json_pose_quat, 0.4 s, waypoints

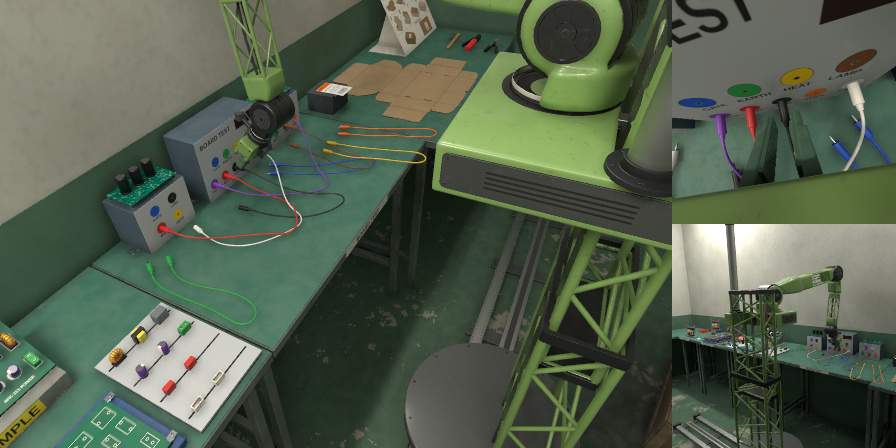R 845 -96 68, 59 0 -81, 0 -100 0, 19. Base. Camera 38 739 790, 39 -65 -65, -88 -47 -5
{"arm": {"position": [0.845, -0.096, 0.068], "rotation": [0.002, -0.951, -0.002, -0.310], "gripper": 0.019}, "base": [0.000, 0.000, 0.000]}

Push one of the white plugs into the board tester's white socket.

{"arm": {"position": [0.850, -0.096, 0.061], "rotation": [0.002, -0.951, -0.002, -0.308]}, "base": [0.000, -0.001, 0.000]}
